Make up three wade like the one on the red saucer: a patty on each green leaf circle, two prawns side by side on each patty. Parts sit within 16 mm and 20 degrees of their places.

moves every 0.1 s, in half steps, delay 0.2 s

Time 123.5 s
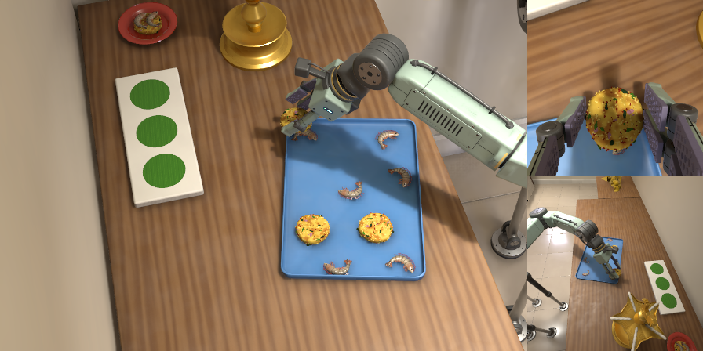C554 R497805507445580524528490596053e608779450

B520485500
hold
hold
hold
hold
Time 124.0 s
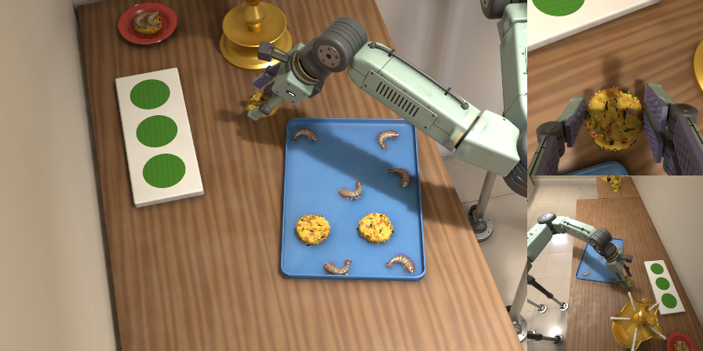C554 R488805514445580524528490596053e598779457

hold
hold
R486488503
R469480510
R437478520500498500500
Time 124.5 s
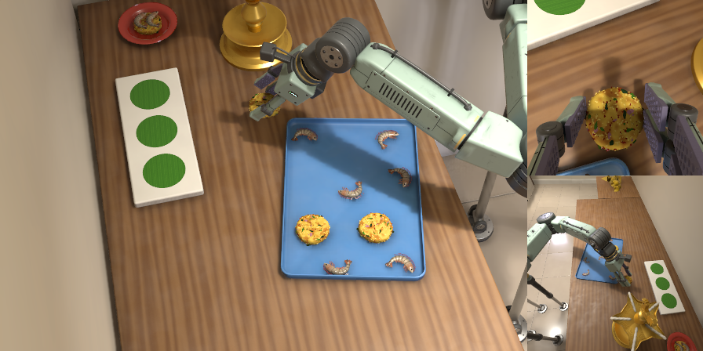C554 R487804513445580524528490596053e597779457

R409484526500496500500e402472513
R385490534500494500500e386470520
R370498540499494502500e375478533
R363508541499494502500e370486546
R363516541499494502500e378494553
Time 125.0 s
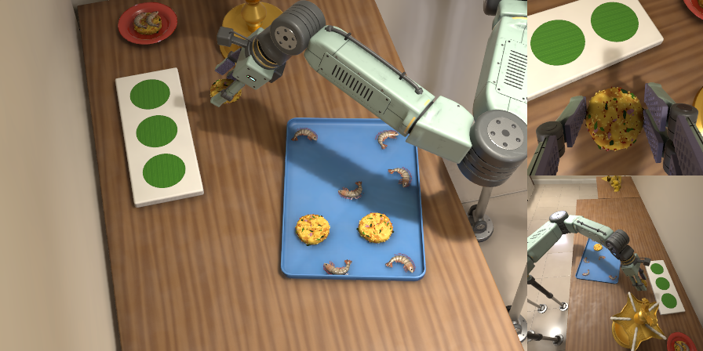C554 R464800521444580523525490596053e573773461

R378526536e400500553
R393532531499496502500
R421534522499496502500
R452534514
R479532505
